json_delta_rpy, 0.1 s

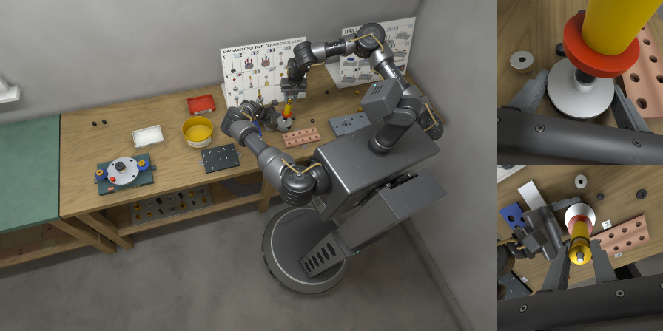R 545 -34 199, 0 0 -100, -38 -92 0, 28. L 545 -31 20, -28 -77 -57, -94 34 0, 79. Base. Camera -180 593 1244, 41 -24 -88, -44 -90 4

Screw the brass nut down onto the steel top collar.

{"right": {"position": {"x": 0.1, "y": 0.5, "z": -0.2}, "rotation": {"roll": 0.1, "pitch": 0.0, "yaw": -11.5}, "grip": 0.00}, "left": {"grip": 0.63}}
